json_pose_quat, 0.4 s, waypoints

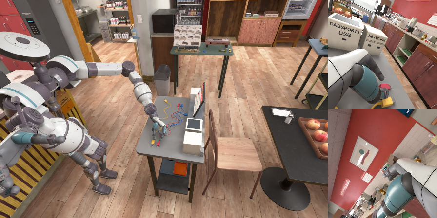R 606 -568 672, 99 -12 3, -13 -99 5, 119, tips 21 -14 152, 30 130 154, 6 130 155. L 724 45 43, -5 -82 -56, -100 6 0, 12, tips 22 -35 153, 23 -81 155, 9 -55 92. Base. Camera 993 -723 1023, -20 74 -65, 98 21 -6
{"right": {"position": [0.606, -0.568, 0.672], "rotation": [0.064, 0.696, -0.025, 0.715], "gripper": 0.119, "thumb": [0.021, -0.014, 0.152], "index": [0.030, 0.130, 0.154], "middle": [0.006, 0.130, 0.155]}, "left": {"position": [0.724, 0.045, 0.043], "rotation": [0.341, 0.606, -0.643, 0.320], "gripper": 0.012, "thumb": [0.022, -0.035, 0.153], "index": [0.023, -0.081, 0.155], "middle": [0.009, -0.055, 0.092]}, "base": [0.000, 0.000, 0.000]}

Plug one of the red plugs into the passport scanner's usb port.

{"right": {"position": [0.607, -0.569, 0.671]}, "left": {"position": [0.735, 0.026, 0.025], "rotation": [0.345, 0.599, -0.651, 0.315], "gripper": 0.013, "thumb": [0.022, -0.034, 0.153], "index": [0.023, -0.082, 0.155], "middle": [0.009, -0.055, 0.093]}}
